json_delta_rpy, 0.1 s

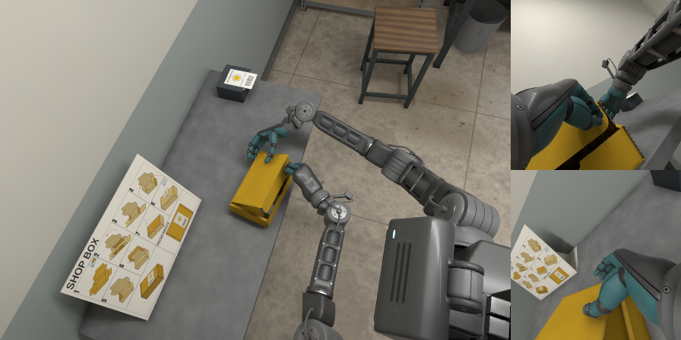R 604 -394 898, 8 96 -26, 88 -19 -43, 63, tips 15 8 124, 21 86 125, 4 86 125, -12 86 122. L 480 -379 914, 67 -43 -61, -52 33 -79, 0, tips 15 -42 124, 22 -52 126, 4 -50 125, -12 -47 120. Base. Camera 338 132 1973, 22 -40 -89, -94 -34 -8

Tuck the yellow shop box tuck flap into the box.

{"right": {"grip": 0.66}}
